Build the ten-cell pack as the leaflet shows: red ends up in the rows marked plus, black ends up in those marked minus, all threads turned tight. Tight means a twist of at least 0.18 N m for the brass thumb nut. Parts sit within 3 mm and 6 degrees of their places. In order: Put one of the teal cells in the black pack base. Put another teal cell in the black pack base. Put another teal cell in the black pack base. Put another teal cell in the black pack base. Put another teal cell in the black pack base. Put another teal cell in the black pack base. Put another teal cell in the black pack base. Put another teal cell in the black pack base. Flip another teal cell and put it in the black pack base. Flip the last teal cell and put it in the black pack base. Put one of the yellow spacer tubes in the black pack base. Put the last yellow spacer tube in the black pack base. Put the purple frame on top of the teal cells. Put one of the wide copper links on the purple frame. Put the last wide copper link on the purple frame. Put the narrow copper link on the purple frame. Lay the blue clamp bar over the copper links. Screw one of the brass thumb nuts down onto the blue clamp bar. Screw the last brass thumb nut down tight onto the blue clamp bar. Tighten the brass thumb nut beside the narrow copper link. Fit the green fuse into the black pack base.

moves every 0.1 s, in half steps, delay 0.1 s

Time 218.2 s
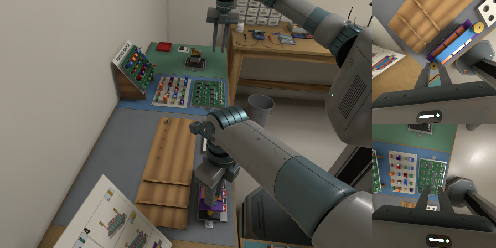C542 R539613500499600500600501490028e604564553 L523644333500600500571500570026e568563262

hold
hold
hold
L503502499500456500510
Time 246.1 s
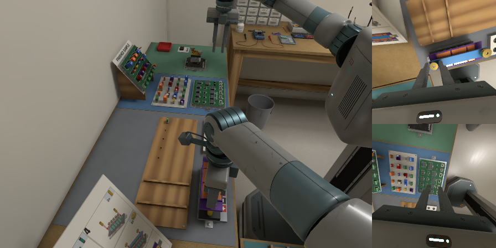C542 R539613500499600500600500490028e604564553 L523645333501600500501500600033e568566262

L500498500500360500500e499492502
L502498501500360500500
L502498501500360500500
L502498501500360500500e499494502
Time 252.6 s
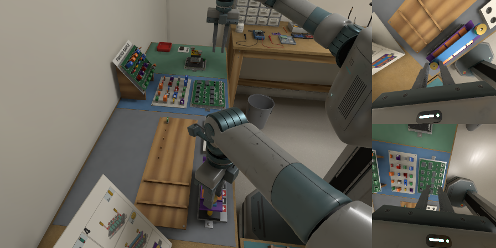C542 R539613500499600500600500490028e604564553 L523645333500600500561500580034e568567262

hold
L502480501
L501464503500496500500
L501460510500468500500e495478509
L503468520500434500500e491474513
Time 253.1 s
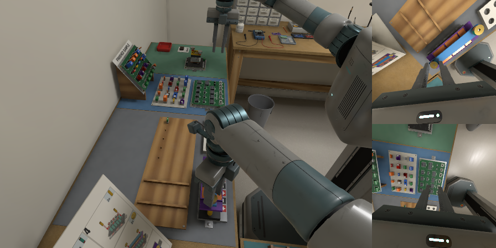C542 R539613500499600500600500490028e604564553 L523641334500600500558500582034e568565262

L505482528500400500500
L506490535500380500500
L507496538500368500500
L506498540500364500500e472484530
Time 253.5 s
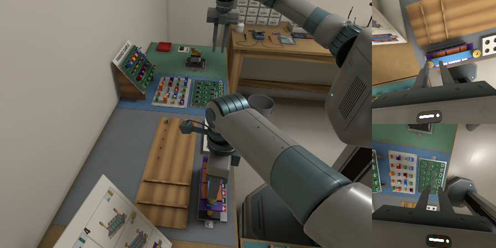C542 R539613500499600500600500490028e604564553 L523639339500600500501500600034e565562265

L506498540500362500500e474478531
L506496540500362500500e474478531
L506498540500362500500e474482531
L506498540500362500500e476478532
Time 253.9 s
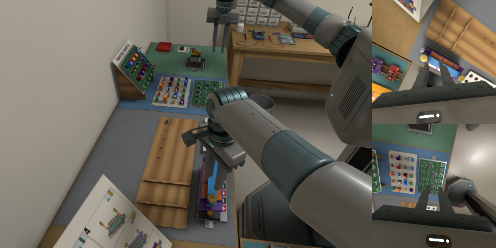C542 R539613500499600500600500490028e604564553 L524639345500600500431500572034e561559270

L507498538500360500500
L507498538500360500500
L506496540502360501500e477482533
L506498540500358500500e477478535
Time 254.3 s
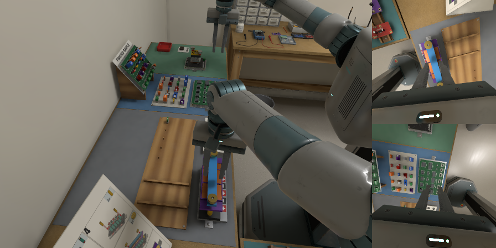C542 R539613500499600500600500490028e604564553 L525639351500600500401500513034e559556273

L506498540500356500500e477474538
L508498541500356500500e478474540
L505498541499356502500e478474540
L505498541499356502500e479472543
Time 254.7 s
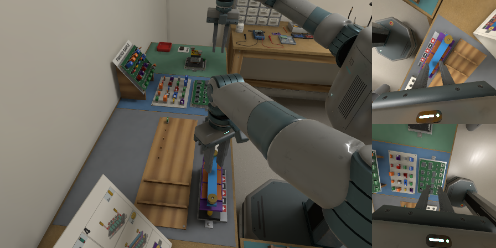C542 R539613500500600500600500490028e604564553 L525639358500600500428500430034e555551281

L508498541500354500500e479474543
L508498541502354501500e482474542
L508498541502354501500e483474543
L505498541500354500500e482470550
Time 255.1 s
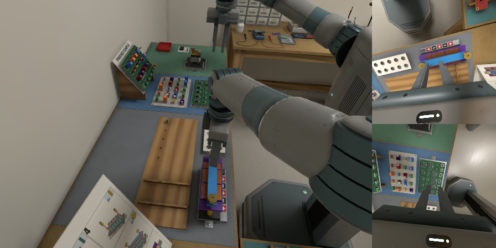C542 R539613500499600500600500490028e604564553 L526639365500600500502500400034e552547287

L506498540500356500500
L506498540500356500500
L506502535500368500500
L506510531500388500500
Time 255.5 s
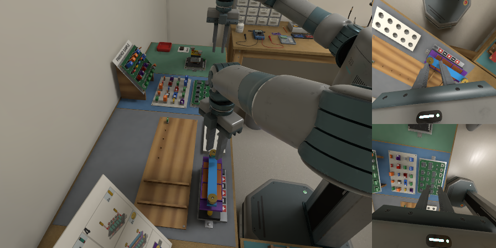C542 R539613500499600499600500490028e604564553 L527639371500600500566500425034e550543293

L505522521500418500500e485492535
L502532513
L503532504
L502522501
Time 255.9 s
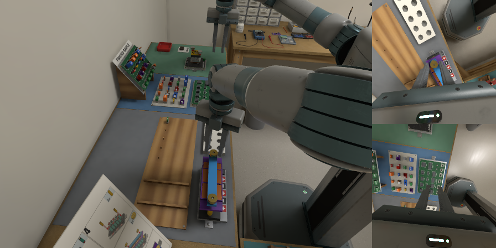C542 R539613500499600499600500490028e604564553 L527643374500600500592500461034e547541299

L503510499500498500500
hold
hold
hold
L501498498502544501480
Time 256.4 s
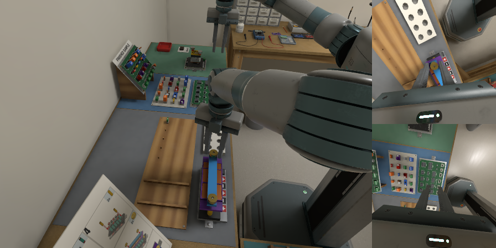C542 R539613500499600499600500490028e604564553 L527644374500600500592500462034e547542299

L501498498502588501500
L502500496502622501500e495526488
L501500498502636501500
L500500500502640501500
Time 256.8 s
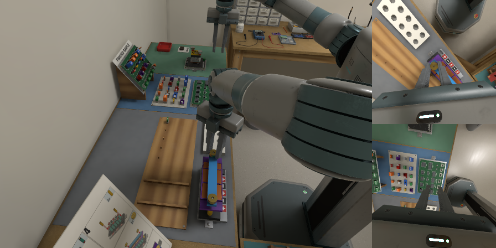C542 R539613500499600499600501490028e604564553 L527644374500600500566500425024e546545298

L500500500502642501500e493526492
L500500500502642501500
L500500500502642501500
L500500500502642501500e495524493
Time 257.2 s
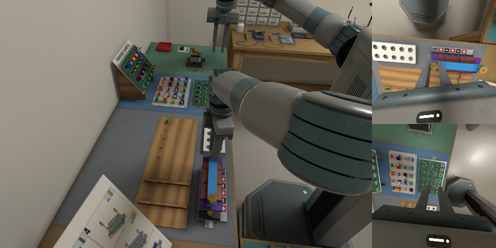C542 R539613500499600499600501490028e604564553 L527644374501600500504500400024e546548297

L500500500502642501500
L500500500502642501500
L500500500503642499500e496522495
L500500500501642498500
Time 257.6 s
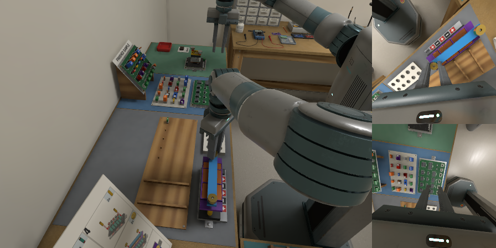C542 R539613500499600499600501490028e604564553 L527645374500600500425500433024e545552295

L500500500501642498500
L502500501501642498500e495522497
L502500501501642498500
L502500501501642498500
